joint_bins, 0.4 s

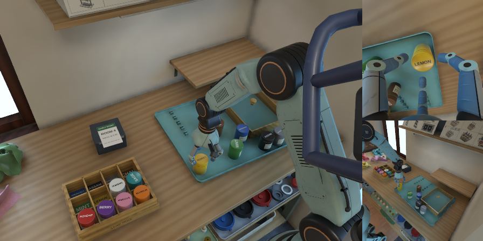R joints 8 31 111 2 32 -42, 455 -67 96, 0 0 -100, 84 54 0, 65, tips 0 -40 147, 36 21 146, -35 20 147. Torso joints 311. Base. Camera 15 490 974, 50 -50 -71, -66 -75 5

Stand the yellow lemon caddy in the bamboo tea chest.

128 136 127 128 120 128 87 128 133 128 123 125 128 133 126 128 128 128 128 128
